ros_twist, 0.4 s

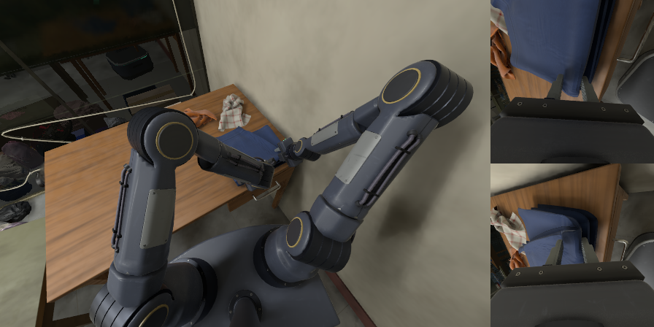R 446 -312 838, 55 8 -83, -80 -25 -55, 36. L 395 -115 840, 54 14 -83, -80 -21 -56, 34. Base. Head -17 57. Camera 39 -23 1504, 51 -16 -84, -30 -96 0

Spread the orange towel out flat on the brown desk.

right_twist: {linear: {x: -0.051, y: -0.011, z: 0.029}, angular: {x: -0.16, y: 0.08, z: -0.01}}
right_gripper: {position: 0.036}
left_twist: {linear: {x: -0.050, y: -0.012, z: 0.030}, angular: {x: -0.02, y: 0.10, z: 0.00}}
left_gripper: {position: 0.039}
cmd_vel: {linear: {x: 0.000, y: 0.000}, angular: {z: 0.000}}
head: {pan: 0.00, tilt: 0.00}
